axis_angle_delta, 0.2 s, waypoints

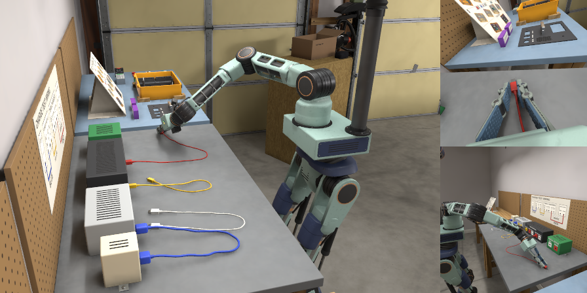R 535 -475 885, 25 -80 -55, -95 -30 0, 17. Base. Camera 765 1316 1590, -25 -88 -40, -96 27 0

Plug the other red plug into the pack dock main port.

position: 0.0 0.0 2.0; rotation: 0.26 -0.64 0.72 0.3; gripper: 0.0
base: 0.0 0.0 0.0
